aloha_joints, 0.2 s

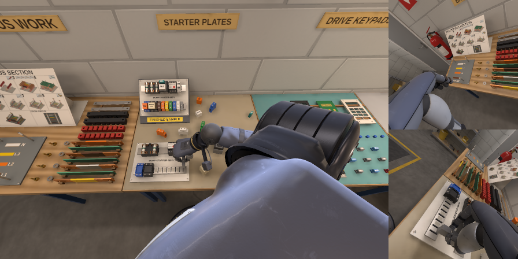R joints -23 41 -14 129 39 -55 -16, 313 -188 87, 0 0 -100, 68 73 0, 0, tips 15 36 124, 16 57 126, 7 45 63, -10 43 56, -22 42 51. L joints 43 60 -11 118 62 -101 30, 494 359 431, 0 0 -100, -100 0 0, 96, tips 15 12 123, 21 -106 124, 4 -106 125, -13 -107 122, -28 -104 102. Torso joints 910. Base. Head -44 57. Camera 100 -48 728, 39 -37 -84, -69 -72 0
[0.755, 1.048, -0.184, 2.055, 1.081, -1.759, 0.516, 1.00, 0.015, 0.012, 0.123, 0.021, -0.106, 0.124, 0.004, -0.106, 0.125, -0.013, -0.107, 0.122, -0.028, -0.104, 0.102, -0.408, 0.716, -0.240, 2.251, 0.682, -0.966, -0.286, 0.00, 0.015, 0.036, 0.124, 0.016, 0.057, 0.126, 0.007, 0.045, 0.063, -0.010, 0.043, 0.056, -0.022, 0.042, 0.051, 0.910, 0.000, 0.000, 0.000, -0.768, 1.003]

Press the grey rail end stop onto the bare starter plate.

[0.757, 1.047, -0.186, 2.056, 1.080, -1.761, 0.518, 1.00, 0.015, 0.012, 0.123, 0.021, -0.106, 0.124, 0.004, -0.106, 0.125, -0.013, -0.107, 0.122, -0.028, -0.104, 0.102, -0.398, 0.656, -0.306, 2.208, 0.607, -0.945, -0.296, 0.00, 0.017, 0.053, 0.118, 0.019, 0.040, 0.119, 0.007, 0.045, 0.063, -0.010, 0.043, 0.056, -0.021, 0.042, 0.051, 0.910, 0.000, 0.000, 0.000, -0.768, 1.003]
